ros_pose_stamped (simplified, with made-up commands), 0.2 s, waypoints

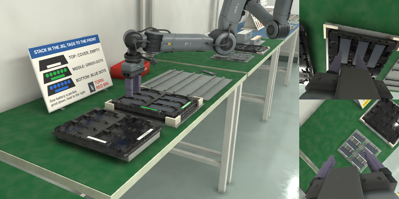R 428 -457 227, 41 -23 -88, -46 -89 2, 94. L 307 587 62, 0 0 -100, 16 -99 0, 44. Base. Camera -517 1457 481, 60 -71 -36, -76 -65 1
right_pose: {position: {x: 0.4275, y: -0.4575, z: 0.2273}, orientation: {x: 0.942, y: -0.229, z: 0.235, w: 0.066}}
right_gripper: {position: 0.0940}
left_pose: {position: {x: 0.3068, y: 0.5869, z: 0.0624}, orientation: {x: -0.997, y: -0.078, z: 0.000, w: 0.002}}
left_gripper: {position: 0.0437}
base: {forward: 0.0000, left: 0.0000, turn_left: 0.000}

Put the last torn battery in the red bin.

right_pose: {position: {x: 0.4275, y: -0.4587, z: 0.2278}, orientation: {x: 0.942, y: -0.231, z: 0.234, w: 0.069}}
left_pose: {position: {x: 0.3185, y: 0.5377, z: 0.0654}, orientation: {x: -0.997, y: -0.082, z: 0.001, w: 0.001}}
left_gripper: {position: 0.0497}
base: {forward: -0.0002, left: -0.0001, turn_left: 0.000}
